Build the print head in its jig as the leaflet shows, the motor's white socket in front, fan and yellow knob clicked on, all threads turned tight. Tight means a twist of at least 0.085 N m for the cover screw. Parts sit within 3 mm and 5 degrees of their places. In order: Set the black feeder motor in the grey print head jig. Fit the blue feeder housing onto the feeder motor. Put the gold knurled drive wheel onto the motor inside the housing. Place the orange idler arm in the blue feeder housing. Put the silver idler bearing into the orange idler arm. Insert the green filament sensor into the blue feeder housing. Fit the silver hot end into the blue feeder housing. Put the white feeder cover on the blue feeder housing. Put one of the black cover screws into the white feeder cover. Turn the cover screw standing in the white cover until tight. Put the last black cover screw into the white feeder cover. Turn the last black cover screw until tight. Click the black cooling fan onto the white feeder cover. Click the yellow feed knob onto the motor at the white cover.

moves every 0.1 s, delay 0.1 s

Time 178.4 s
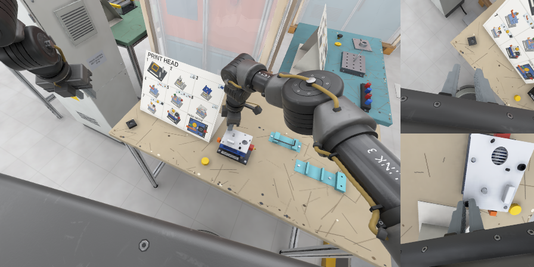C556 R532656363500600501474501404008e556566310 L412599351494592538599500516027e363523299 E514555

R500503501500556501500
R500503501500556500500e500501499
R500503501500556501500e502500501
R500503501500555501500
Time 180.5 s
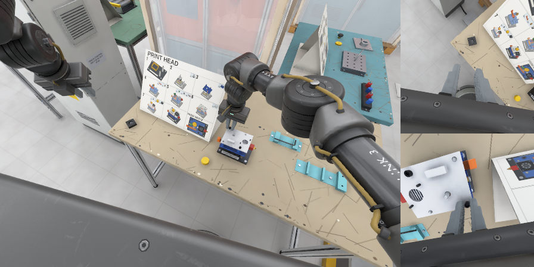C556 R533656362500600501411500546012e556567310 L412598351494592538599500516027e363523299 E514555

R499500501500449500500
R499500500499441500500
R500500499499440500500
R500499499500439500500
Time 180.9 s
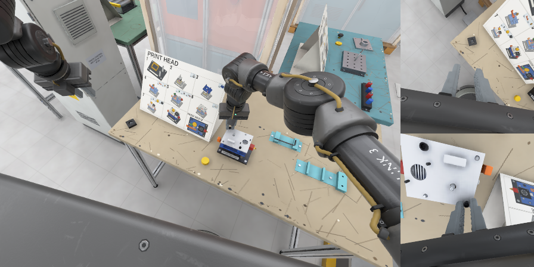C556 R532656362500600500402500482012e555565310 L412598351494592538599500516027e363523299 E514555

R500499499500439500500e503484502
R500501499500439500500
R500500499500440500500e500492501
R500501499500440500500
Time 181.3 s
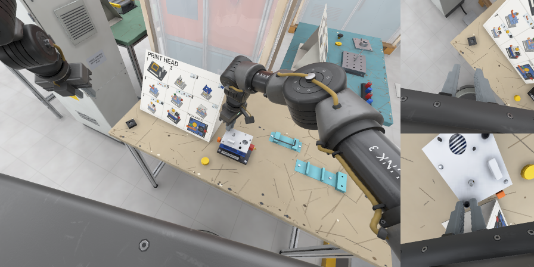C556 R532657362500600500445500416012e556561311 L412599351494592538599500516027e363523299 E514555

R500500500500451500487e500502499
R500500500500473500500
hold
R501500500500499500500
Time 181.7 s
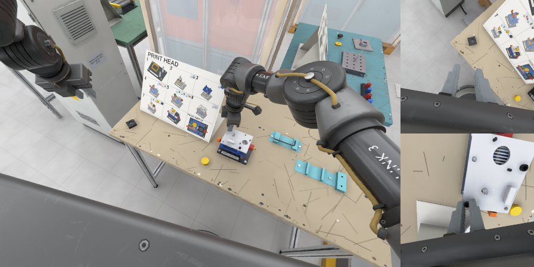C556 R532657362500600500496500400008e556561311 L412599351494592538599500516027e363523299 E514555

R501500500500513500500
R501500500500536500500
R500500500500556500500
R500500500500564500500
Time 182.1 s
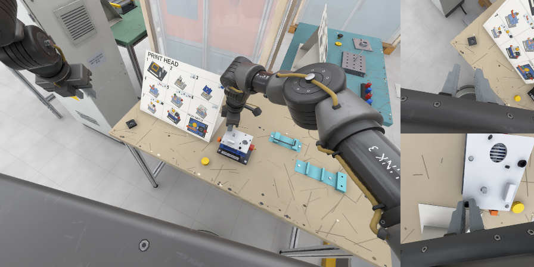C556 R532657362500600500478500402008e556562311 L412599351494592538599500516027e364523299 E514555

R500500500500565500500
R501500500500565500500e498507498
R501500500500565500500e500502499
R501501500500565500500e501499499
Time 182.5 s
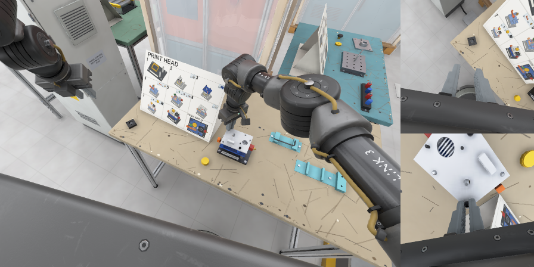C556 R532657363500600500407500462008e555567310 L412599351494592538599500516027e364523299 E514555

R501501500500565500500
R500501499500565500500
R500501499500552500500
R500501499500529500500
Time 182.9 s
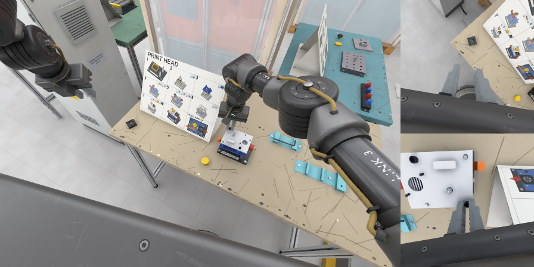C556 R532657363500600500411500545008e554569310 L412599351494592538599500516027e363523299 E514555

hold
hold
R500501500500500500500
hold
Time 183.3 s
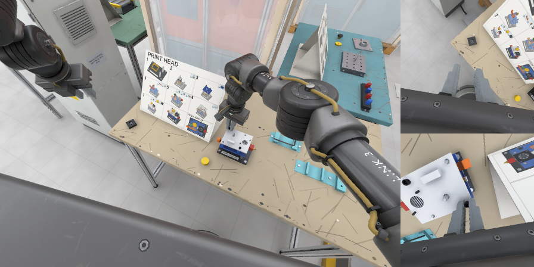C556 R533657362500600500419500559008e554569309 L412599351494592538599500516027e363523299 E514555

hold
R500501500500499500510
R500501500500499500504
hold
hold
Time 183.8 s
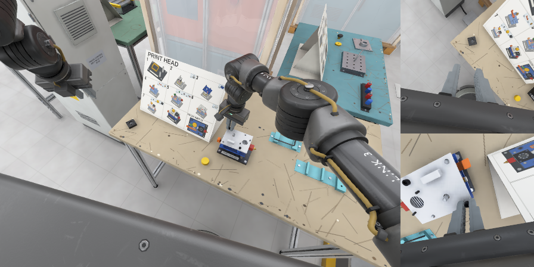C556 R533657363500600500419500559011e554569309 L412599351494592538599500516027e363523299 E514555

R500499500500496500500
R499499500500476500500
R499499500501454500500
R499499500500439500500
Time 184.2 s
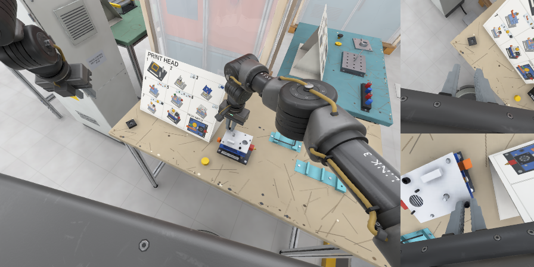C556 R532657362500600500414500551012e554569309 L412599351494592538599500516027e363523299 E514555

R501500500500437500500e507488503
R500500500500437500500
R500500499500437500500
R499499499500437500500
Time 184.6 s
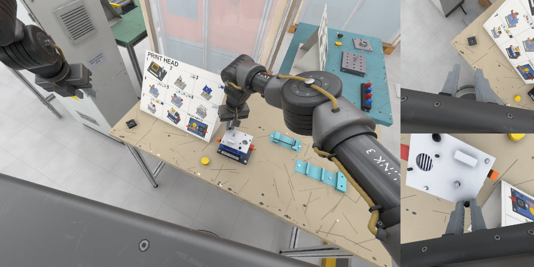C556 R532657363500600500404500472012e556565310 L412599351494592538599500516027e363523299 E514555

R500499499500436500500
R500499499500436500500e501495501
R500500499500440500488
R500500500500460500500
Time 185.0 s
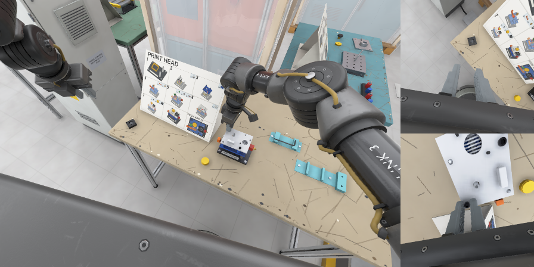C556 R532657362500600500467500406012e557561311 L412599351494592538599500516027e363523299 E514555

hold
hold
R500499500500504500500
R500499500500524500500
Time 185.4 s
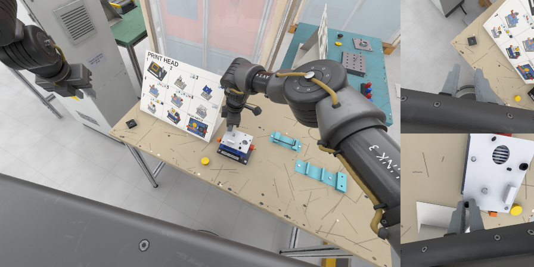C556 R532657362500600500492500400008e557560311 L412599351494592538599500516027e363523299 E514555

R500499501500547500500
R501500501500562500500
R501500500500564500500
R500500500500565500500
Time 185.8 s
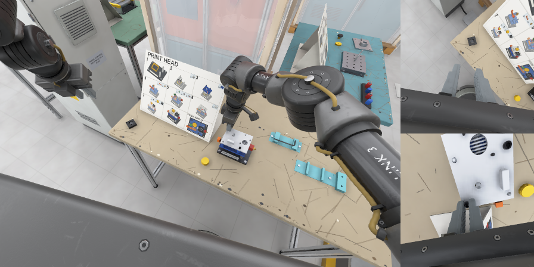C556 R532657363500600500436500423008e555565310 L412599351494592538599500516027e363523299 E514555

R500500499500565500500e499506499
R501500499500565500500e501501500
R501500499500564500500
R501500500500565500500
